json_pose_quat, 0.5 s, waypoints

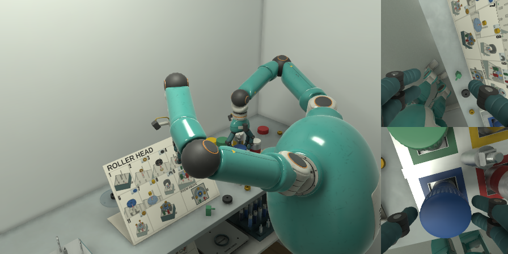R 342 -166 137, -1 -1 -100, -53 -85 1, 64, tips 0 -41 145, 12 40 147, -12 40 146. L 376 265 342, 0 1 -100, 72 -69 0, 56, tips 0 37 145, 12 -36 146, -12 -36 146. Base. Camera -179 1151 979, 44 -77 -46, -88 -48 -4
{"right": {"position": [0.342, -0.166, 0.137], "rotation": [0.006, 0.961, -0.275, -0.001], "gripper": 0.064, "thumb": [0.000, -0.041, 0.145], "index": [0.012, 0.040, 0.147], "middle": [-0.012, 0.040, 0.146]}, "left": {"position": [0.376, 0.265, 0.342], "rotation": [0.003, -0.920, -0.393, -0.003], "gripper": 0.056, "thumb": [0.000, 0.037, 0.145], "index": [0.012, -0.036, 0.146], "middle": [-0.012, -0.036, 0.146]}, "base": [0.000, 0.000, 0.000]}

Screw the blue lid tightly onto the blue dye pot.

{"right": {"position": [0.341, -0.165, 0.137], "rotation": [0.006, 0.971, 0.239, -0.004], "gripper": 0.065, "thumb": [0.000, -0.042, 0.145], "index": [0.012, 0.041, 0.147]}, "left": {"position": [0.376, 0.266, 0.341], "gripper": 0.057, "thumb": [0.000, 0.038, 0.145]}}
